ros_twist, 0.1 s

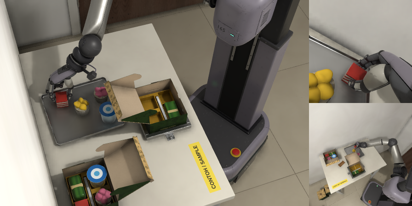R 634 -271 29, 26 19 -95, 75 -66 7, 27, tips 12 19 105, 20 58 106, 5 59 106, -8 34 54. Base. Camera 1173 498 1311, -46 -34 -82, -64 77 4

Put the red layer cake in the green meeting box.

twist: {linear: {x: 0.000, y: 0.000, z: 0.000}, angular: {x: 0.00, y: 0.00, z: 0.00}}
gripper: {position: 0.043}
thumb: {thumb_x: 0.000, thumb_y: -0.040, thumb_z: -0.004}
index: {index_x: 0.001, index_y: 0.041, index_z: -0.004}
middle: {middle_x: 0.000, middle_y: 0.045, middle_z: -0.004}
ring: {ring_x: 0.000, ring_y: 0.000, ring_z: 0.000}
cmd_vel: {linear: {x: 0.000, y: 0.000}, angular: {z: 0.00}}
